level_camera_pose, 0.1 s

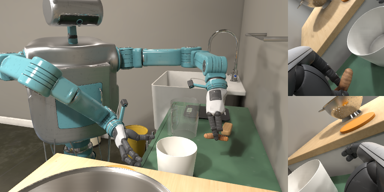R 13 362 626, 92 29 -27, -28 0 -96, 96, tips 15 -31 112, 21 124 112, 4 124 114. L 220 315 631, 16 98 -7, 27 2 96, 5, tips 15 -31 125, 16 -57 126, 7 -45 64. Camera 1231, 0 29 96, 100 1 0
R503590407592529473472500404096t500500500i500500500m500500500 L555579408516598493527502596005t500500500i500500500m500500500

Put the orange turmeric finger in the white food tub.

R503591407i500501499m500501500 L546573406511599494533502594000t501488496i502512496
